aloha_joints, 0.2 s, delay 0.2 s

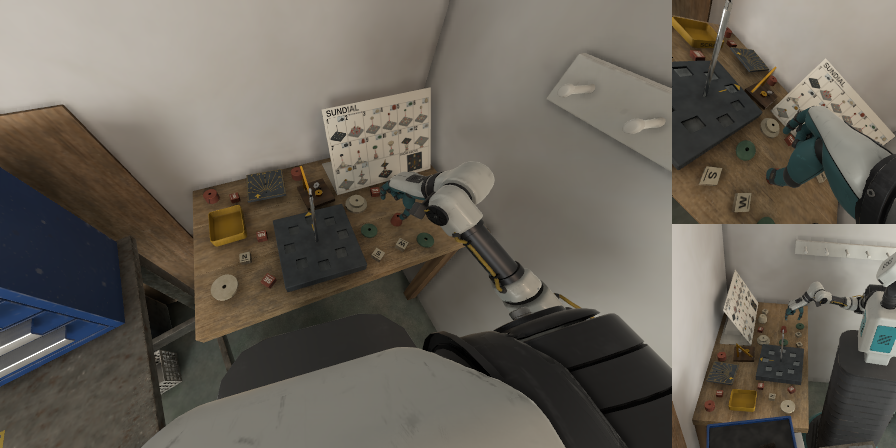R joints -5 44 133 43 -71 8, 417 -275 179, 14 6 -99, 91 39 15, 42, tips 15 7 124, 15 84 125, 6 44 74, -10 40 66, -21 39 60. Torso joints 437. Base. Camera 61 -23 679, 55 -14 -82, -25 -97 0
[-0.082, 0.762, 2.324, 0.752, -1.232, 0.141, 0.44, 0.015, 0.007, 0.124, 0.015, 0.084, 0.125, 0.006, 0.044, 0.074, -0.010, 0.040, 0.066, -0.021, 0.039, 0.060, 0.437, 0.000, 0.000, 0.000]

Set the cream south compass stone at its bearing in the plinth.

[-0.171, 0.511, 2.264, 0.737, -1.354, -0.265, 0.26, 0.015, 0.015, 0.124, 0.015, 0.075, 0.125, 0.006, 0.044, 0.073, -0.011, 0.040, 0.066, -0.021, 0.040, 0.060, 0.437, 0.000, 0.000, 0.000]
